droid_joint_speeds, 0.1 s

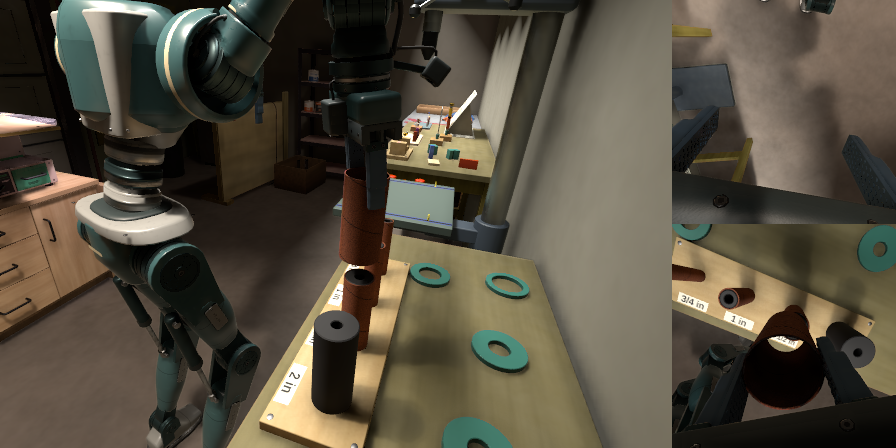R joints 153 26 69 120 52 57 -109, 2 -567 260, 11 -8 -99, -60 -80 0, 57. L joints 96 27 -83 120 -80 96 -86, 334 54 242, 0 0 -100, 0 100 0, 110. Torso joints 465. Base. Camera -367 -781 408, 74 52 -43, 59 -80 6

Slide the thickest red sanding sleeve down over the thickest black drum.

[-0.13, 0.55, -0.44, -0.36, 0.34, 0.33, 0.16, 0.51, 0.00, 0.01, 0.00, -0.01, 0.00, 0.00, -0.01, 0.00, -0.001, 0.000, 0.000, 0.00]
